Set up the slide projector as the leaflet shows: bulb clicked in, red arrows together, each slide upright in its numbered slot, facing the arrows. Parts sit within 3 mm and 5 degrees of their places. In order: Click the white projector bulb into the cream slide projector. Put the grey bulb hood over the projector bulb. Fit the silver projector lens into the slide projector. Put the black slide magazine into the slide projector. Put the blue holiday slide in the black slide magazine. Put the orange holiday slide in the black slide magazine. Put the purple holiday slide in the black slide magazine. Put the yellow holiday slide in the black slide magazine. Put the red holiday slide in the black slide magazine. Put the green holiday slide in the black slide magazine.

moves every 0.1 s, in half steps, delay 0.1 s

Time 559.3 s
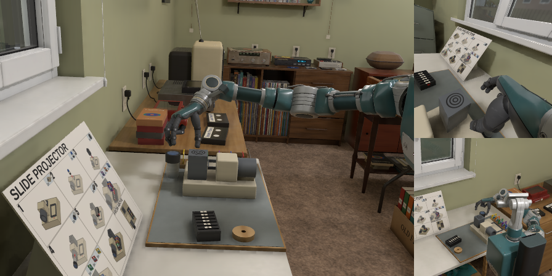C518 R486600555501589455414478454075t515501625i524591626m506591626r490540566l478539560e585570584

R491500515485538491500
R491502515485538491500
R491502515485536491500
R489502515485536491500
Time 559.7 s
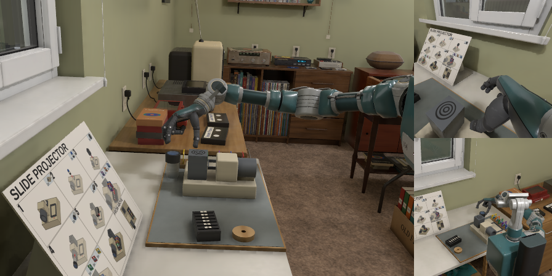C518 R483600559493584446404480480075t515501625i524591626m506591626r490540566l478539560e590572588

R489500515485538491500
R489500515485538491500
R491502515485538491500e515490515
R491502515485538491500
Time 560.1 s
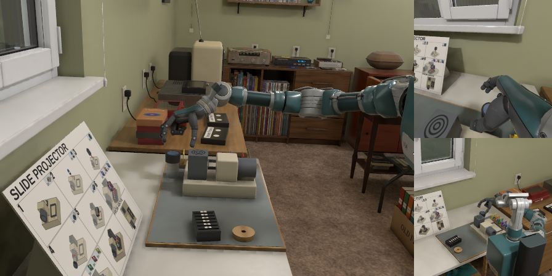C518 R480600562484579440401485507075t515501625i524591626m506591626r490540566l478539560e593573591

R491500515485538491500
R489500513485536491500
R491500513485536491500
R493504511485534491500
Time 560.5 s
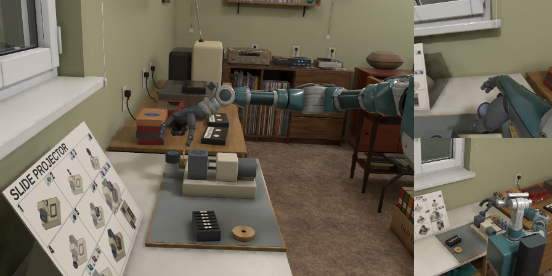C518 R477601565473573438406494533075t515501625i524591626m506591626r490540566l478539560e596570594

R495504508487530493500
R496514504494518496500
R498520502498508498500
R500520500
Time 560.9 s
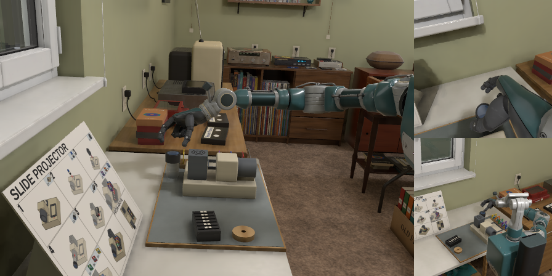C518 R476603567465570438413500549075t515501625i524591626m506591626r490540566l478539560e597569594

R502510498
hold
hold
R502498498
hold
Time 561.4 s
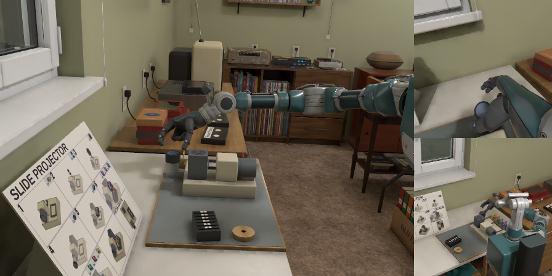C518 R476605567465570438413500550075t515501625i524591626m506591626r490540566l478539560e597570594

hold
R506520498502500500500i500499500m500497500
R510540497t500506500i500493500m500492500
R508552497502500502500t500510500i500490500m500488500
R504540498i500490500m500488500
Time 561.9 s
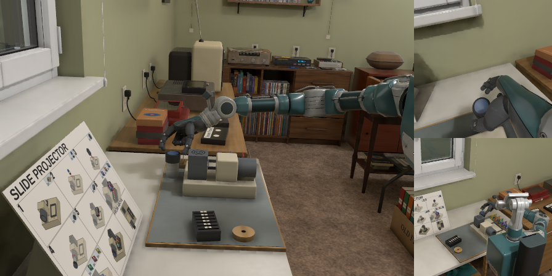C518 R476610567465571439413500549067t515505625i524587626m506586626r490540566l478539560e597572594

R504524496t500509500i500490500m500488500
Rt500509500i500489500m500494500
Rt500509500i500494500m500500499
R502498498t500498499i500499499m500498499
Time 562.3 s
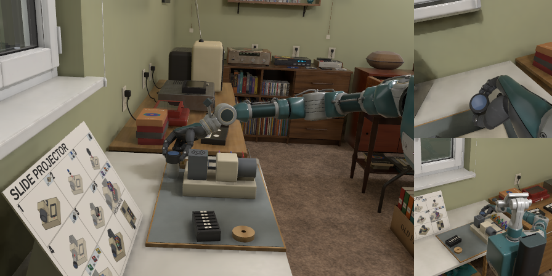C518 R477615567464571439413499550046t515514625i524575626m506575626r490540566l478539560e597574593

Rt501515497i499491498m500488497r500500498l501501498
Rt503533491i498482495m499480494r500500497
Rt505546484i497477494m499477491r500500497l501500497
Rr500500497l501500497
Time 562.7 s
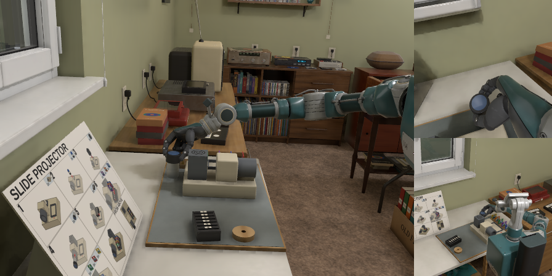C518 R476615567464571439413499550043t515515624i524573625m506573625r490540564l479540558e597574593

Rt505547482i498475492m499475490r500500497
Rr500500497l500500498
Rt504544484i498476493m500476491r500500497l500500498
Rt503539487i497479494m500479492l500500498
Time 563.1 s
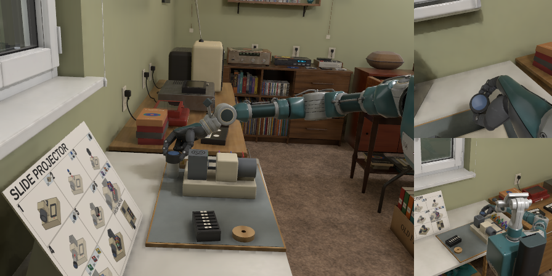C518 R477615567464571439413499549042t515516624i525573625m505573625r490540560l479539555e597574593

Rt503534491i497482496m500481495r500501497l500501498
Rt502528494i498486497m499484496l500501498
Rt502524495i498487497m499486496
Rt502519497i499490498m499488497r500501499l500501499
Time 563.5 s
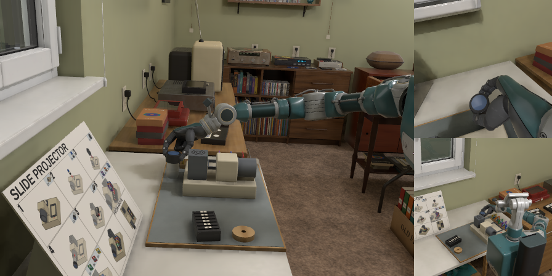C518 R476615567464571439413499550043t515515625i524573626m507573626r490541557l478540552e597574593

Rt501517497i499491498m500490497l500501499
Rt502523496i499489498m500488496r500501499
Rt503533492i498484496m500483494r499502499
Rt504542487i498480494m499479492
Rt504543486i497479494m499479492
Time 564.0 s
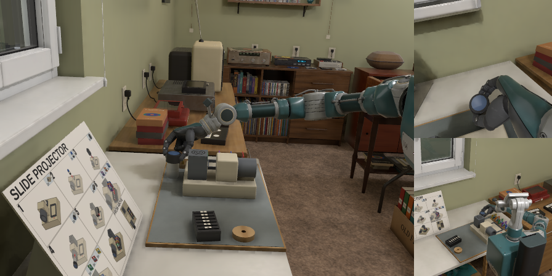C518 R476615567464571439413499549042t515515624i524572625m506572626r490543556l478541551e597574593

Ri497480494
Rt504541487
Rt504538489i498482495m499481493
R504492496t503531492i499485496m499484494
R506460496t502528494i499487497m500485495e501478508
R510426495502500500500t502525495i499488498m500487496
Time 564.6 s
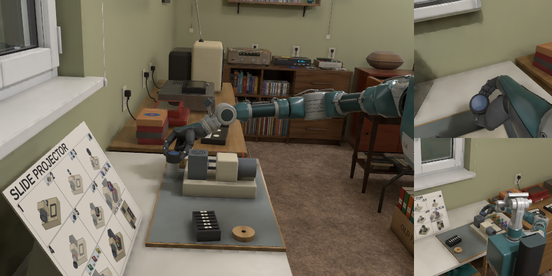C518 R477614567465571439413499549042t515515624i524572625m506572626r490543556l478541551e597574593

R522418495510492505500t502523495i499489497m500488496
R537440489519482511500t502522496i499489498
R549462487523476514500t502525495m500487496
R555470484525474516500t503534491i498484496m500483494
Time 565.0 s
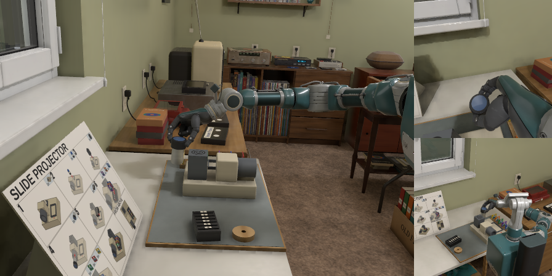C518 R482601566466574443410491542043t515514624i524572625m506572626r490543556l478541551e601568597

R559478482527472516500t503539489i498482495m499481493
R559478482527472516500t504540488i498481495
R559480482525472514500m499480493
R559478482525472514500t504538489i497482495m500481493
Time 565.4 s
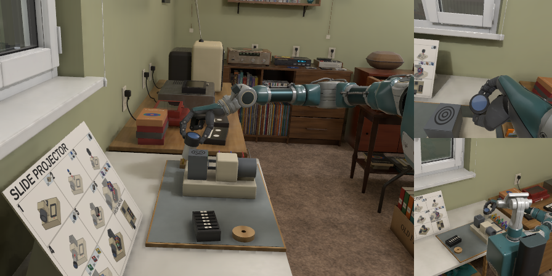C518 R493597563467581451406475522042t515515624i524572626m506572626r490543556l478541551e610566603

R559478482527470516500t503535490i497483495m500482493
R559478482527470516500t503532492i498485496m500484494
R561480482527472516500t502529494i499486497m499485495
R561480482525472516500t502528494i499487497m499486495
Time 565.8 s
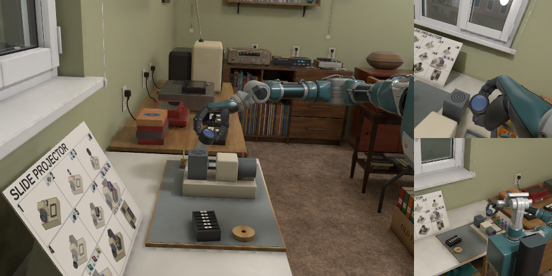C518 R504593560467586460407463497042t515514624i524572625m507572626r490543556l478541551e619563607

R561480480525472516500t502526494i498488497
R559480482527472516500t502525495m500487496
R559480480527472516500t502526495
R561484482527472514500t502532492i498485496m500484494
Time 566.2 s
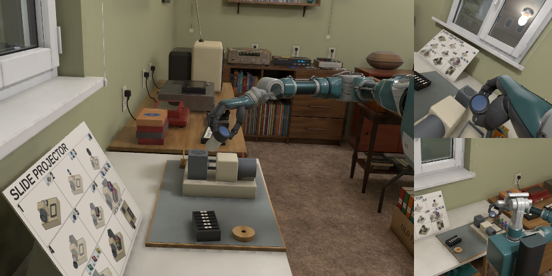C518 R516589558464588471415456472043t515514624i524572625m506572626r490543556l478541551e628560609

R561490482525472514500t502535491i498484496m500483494
R559496482525472516500t502537490i498483496
R559504482527472516500t503539489i498482495m499482493
R561508482527472516500t503538489
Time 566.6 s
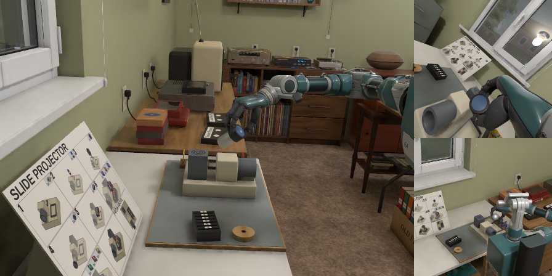C518 R527588555459589480427455449042t515514624i523572625m506572626r490543556l478541551e637557611

R561512482527472516500t502536490i498483495
R559512482527472516500t502535491i499484496m500483494
R559514482527472514500t502533492
R561514482527472516500t501532492i499485496m501484494
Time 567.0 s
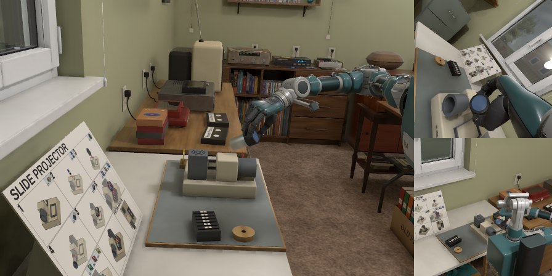C518 R539591552452587489444460428042t515514624i524572625m505572626r490543556l478541551e646554611

R561514482527472516500t501530493i498486497m500485495
R561514482527472516500t501528494i498487497m500486495
R559516482525472514500i498488497
R557520482525472516500t501527494m500487495e538484495
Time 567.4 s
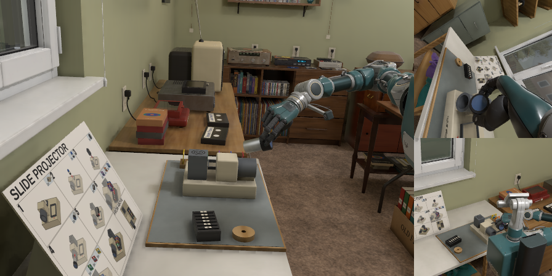C518 R551594549445583495463470412042t515514624i524572625m506572626r490543556l478541551e654549611

R557526482527472516500
R559532482527472516500t501529494i498487497m499486495
R563546484527474514500t502532492i498485496m499484494
R559556484525474516500t502534491i498484496m499483494
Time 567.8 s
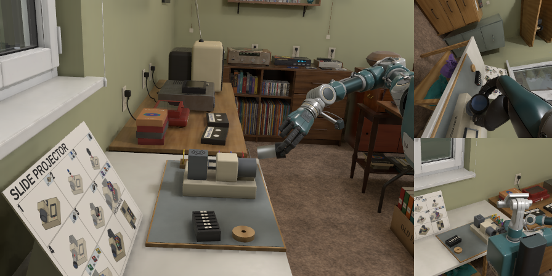C518 R562599546437577498484485403043t515514624i524572625m506572626r490543556l478541551e662545609

R537554485523476514500
R513546487519480511500t502535491
R489528489
R478512494504496502500t502533492
